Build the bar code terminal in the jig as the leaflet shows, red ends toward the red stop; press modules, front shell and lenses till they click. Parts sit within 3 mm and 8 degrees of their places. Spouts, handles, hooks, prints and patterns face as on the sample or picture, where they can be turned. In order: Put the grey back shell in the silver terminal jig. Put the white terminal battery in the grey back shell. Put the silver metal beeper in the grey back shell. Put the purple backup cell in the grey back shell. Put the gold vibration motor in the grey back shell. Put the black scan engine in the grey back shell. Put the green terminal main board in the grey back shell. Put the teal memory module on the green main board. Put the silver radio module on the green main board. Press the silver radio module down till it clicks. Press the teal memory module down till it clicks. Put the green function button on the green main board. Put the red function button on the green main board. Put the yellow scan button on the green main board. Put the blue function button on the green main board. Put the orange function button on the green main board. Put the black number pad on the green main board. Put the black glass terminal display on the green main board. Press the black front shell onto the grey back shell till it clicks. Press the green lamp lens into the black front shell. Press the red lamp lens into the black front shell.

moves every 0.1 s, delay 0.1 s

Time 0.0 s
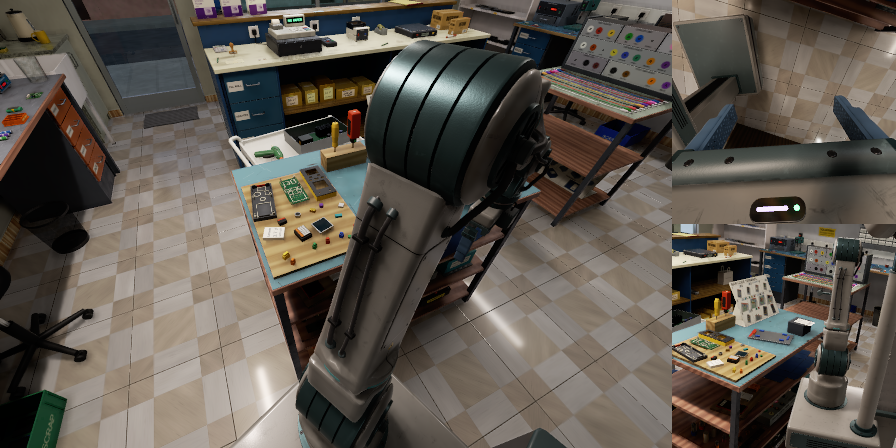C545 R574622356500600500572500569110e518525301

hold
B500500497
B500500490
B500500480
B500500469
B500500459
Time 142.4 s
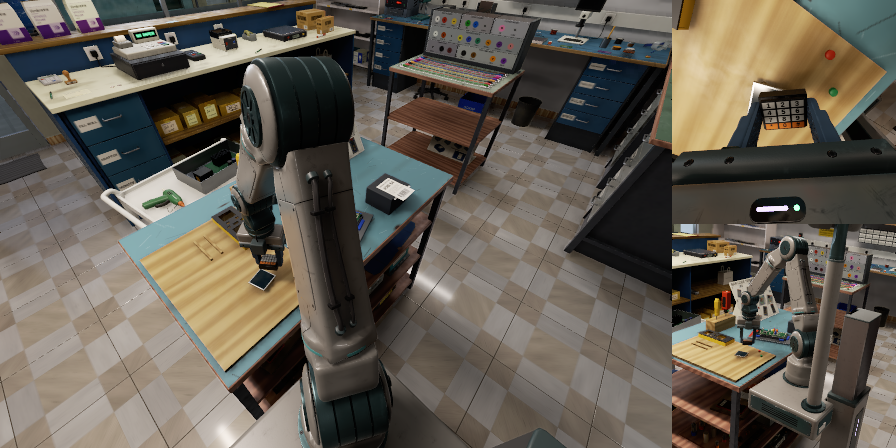C545 R456656373500600500600500493049e488532324

R541499540500474499500
R540498540501474499500
R540498539501474500500e529511518
R540498539500474500500
R540499540500474500500
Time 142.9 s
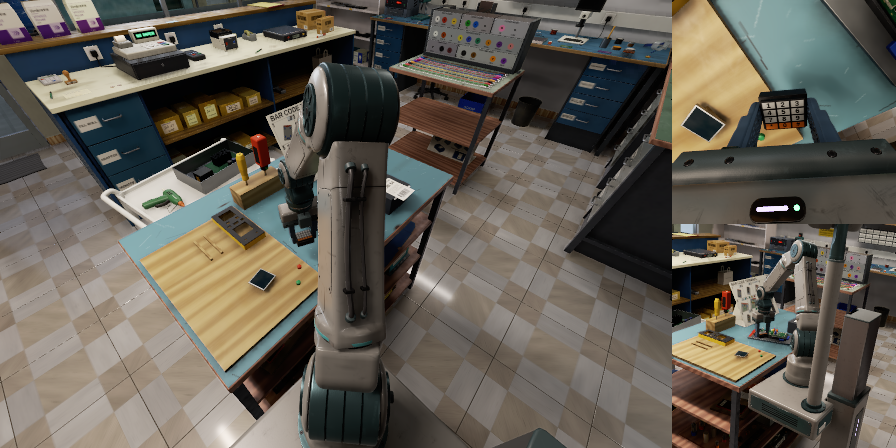C545 R478655394500600500591500540049e502536333

R539499539500474500500
R539499539501474500500
R539500539501475499500
R538501538500476499500
R534504534500478500500
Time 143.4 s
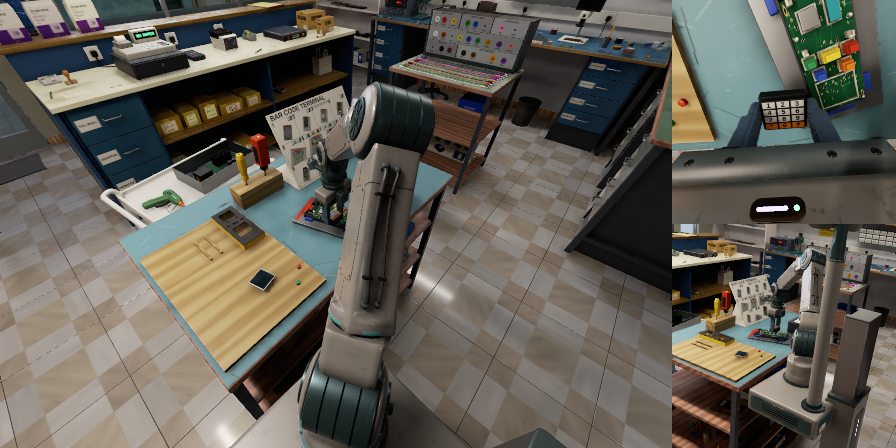C545 R499655415500600500563500578049e517546343

R529507528501481500500
R520509519501487500500
R510509511500492500500
R505508505
Re504503501
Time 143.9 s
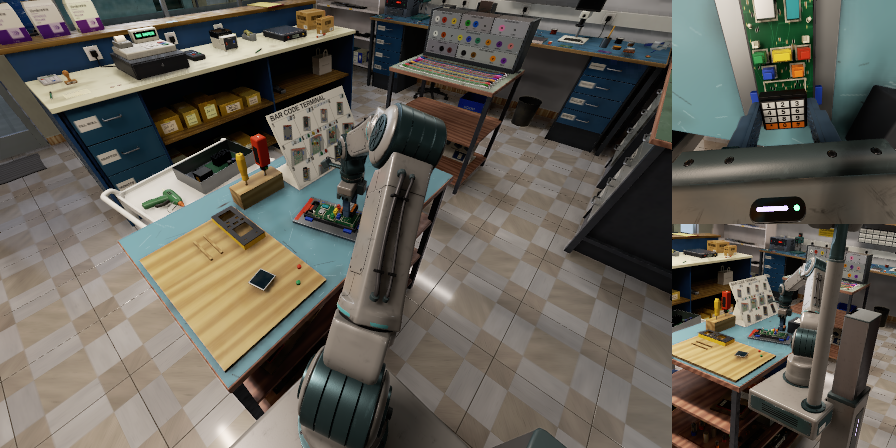C545 R510659426500600500541500591049e525556351

R500501500501500499500
hold
R499500499500500500500
R500502499
R500507500
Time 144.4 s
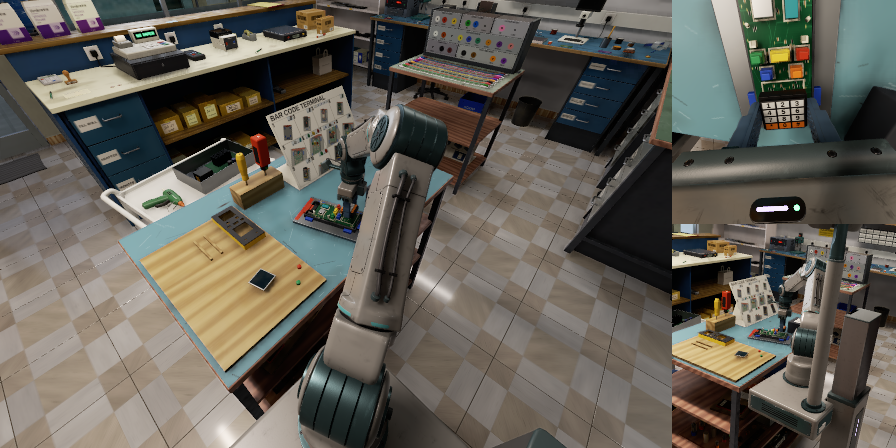C545 R511660426500600500540499591049e526557351

R499511500
R499512500
R500510500
R500507500
R500504500
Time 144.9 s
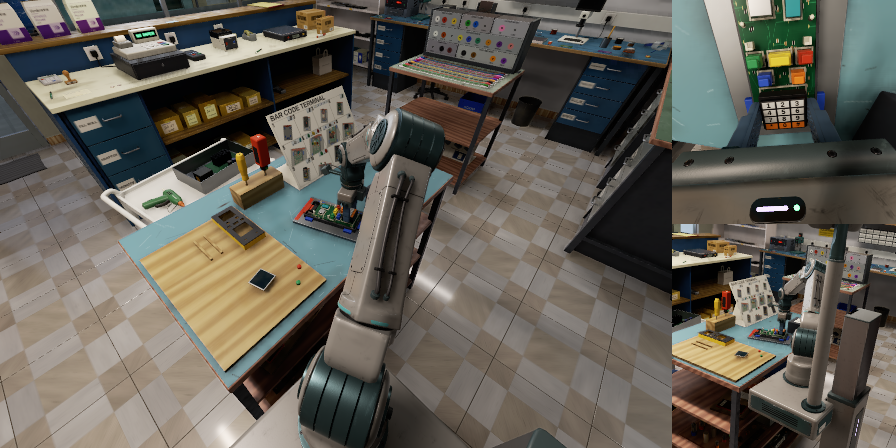C545 R511665426500600500540500591049e526559353

R500503500
R500503500
R500503500
R500502500
hold
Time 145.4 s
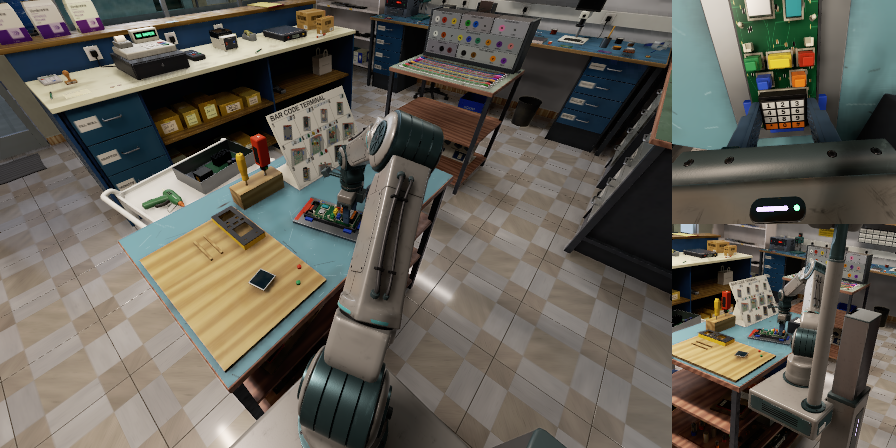C545 R510667426500600500540500591049e526560354

hold
R500501500500500500517
hold
hold
hold
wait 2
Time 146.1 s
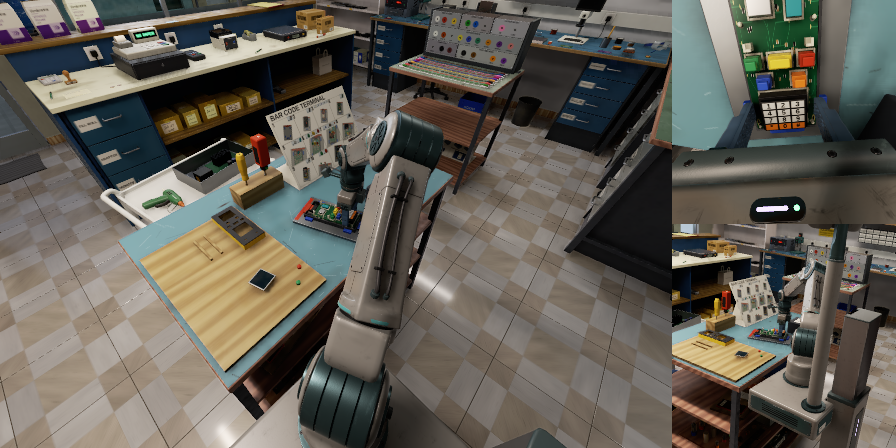C545 R510667426500600500540500591066e526560354

R500496500
R500490500
R496483496
R488476489
R477476480500501500500
R466483471
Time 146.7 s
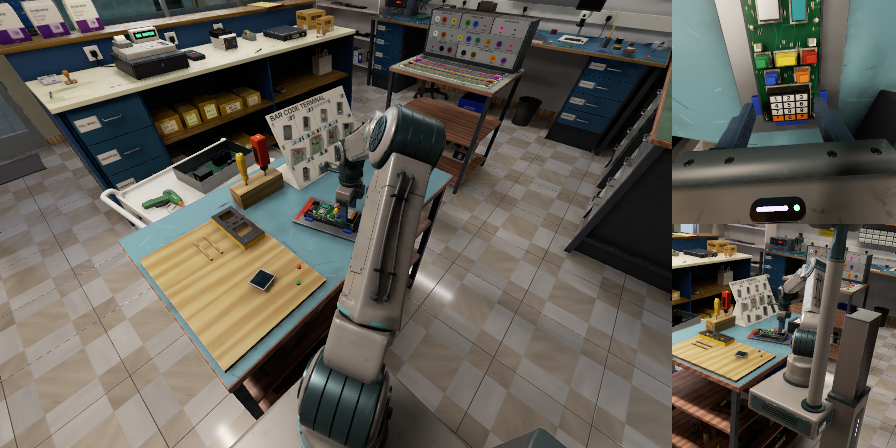C545 R508660424500600500541500591066e525556351

R460491465499501500500e484479483
R458497463499502500500
R458500463
R457501463500501500500
R458501464500501500500
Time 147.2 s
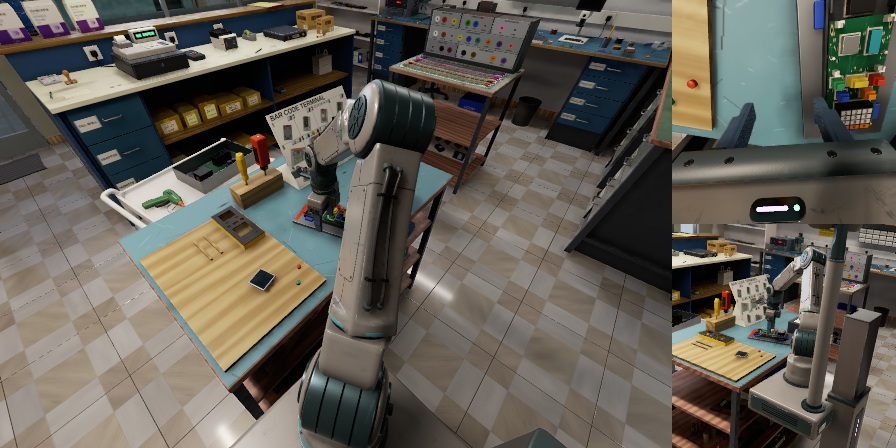C545 R488655406500600500543500590066e515544342

R459501464500502500500
R458502463
R457502463499501500500
R458502463499501501500e481494492
R459504463499502501500e481495493
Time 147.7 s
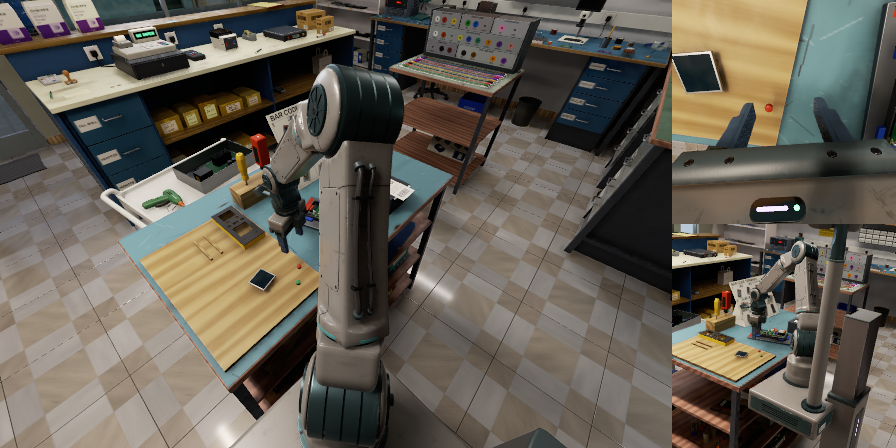C545 R465656387501600500545499589066e502537335

R462506466500502500500e479498494
R465509470e479500497
R474511477
R485512486
R493509494
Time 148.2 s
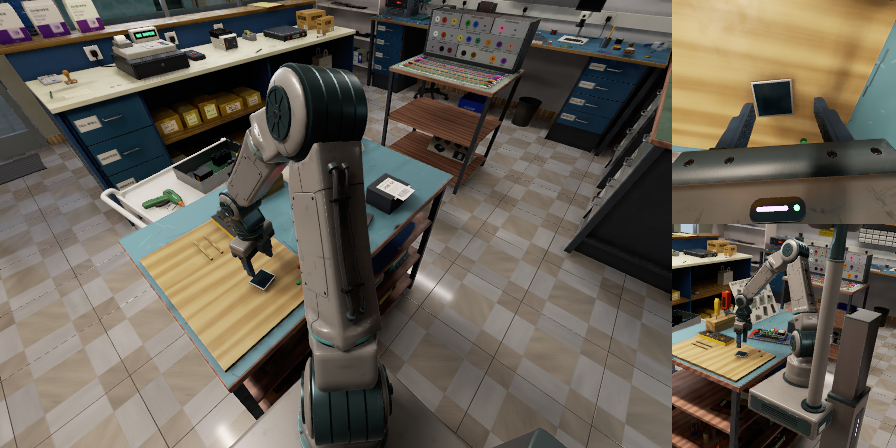C545 R446660370501600500547499588066e492537333

hold
hold
hold
hold
R503505498500500500504
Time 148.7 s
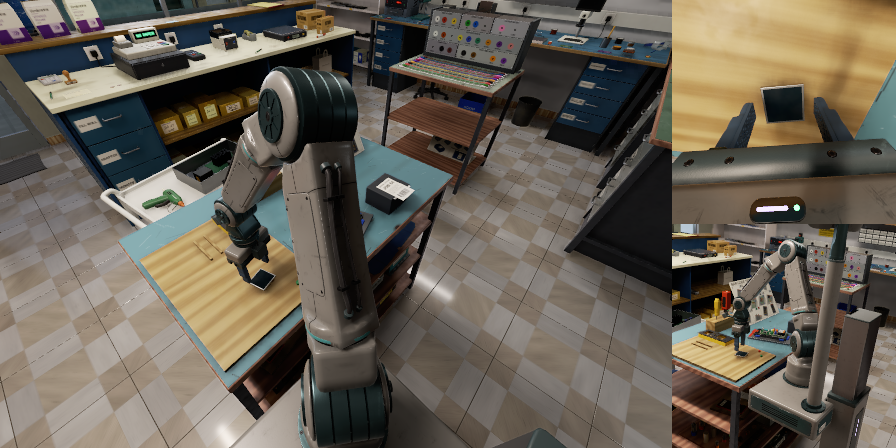C545 R444662369501600500547500588066e490537334

R507510496
R507513495
R504514496
R502513499
R501511500
